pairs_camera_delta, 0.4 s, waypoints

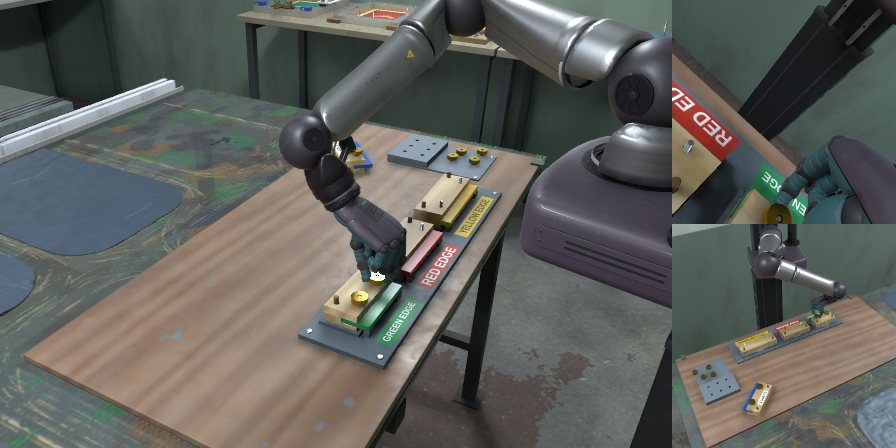R 66 78 956, -1 87 50, 93 19 -30, 7, tips 9 31 123, 17 62 125, 7 45 62, -10 43 56, -22 41 51. Base. Camera 602, 1 -87 -50

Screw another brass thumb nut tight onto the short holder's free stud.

position x=-1 y=+0 z=+0 rotation rx=-0.1 ry=+5.0 rz=+2.5 grip=-7 thumb thumb_x=+18 thumb_y=+42 thumb_z=-23 index index_x=+7 index_y=-38 index_z=-22 ring ring_x=+0 ring_y=+0 ring_z=+0 little little_x=+1 little_y=+0 little_z=+0 | base forward=+0 left=+0 turn_left=+0.0
